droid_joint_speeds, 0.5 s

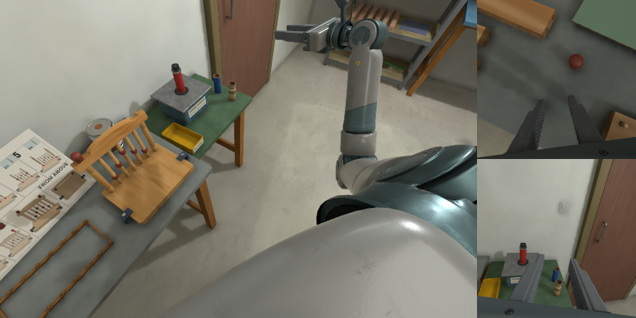R joints 18 32 34 112 -123 77 160, 651 -546 457, 94 16 -30, 17 -99 0, 44. L joints -32 32 39 98 -147 72 30, 248 731 23, 19 28 -94, 82 -57 0, 42. Torso joints 873. Base. Camera 113 -38 806, 48 -30 -83, -53 -85 0

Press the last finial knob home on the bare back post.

[0.00, 0.00, 0.00, 0.00, 0.00, 0.00, 0.00, 0.65, -0.03, 0.10, 0.09, 0.17, 0.09, 0.21, 0.08, 0.67, 0.000, 0.000, 0.000, 0.000]
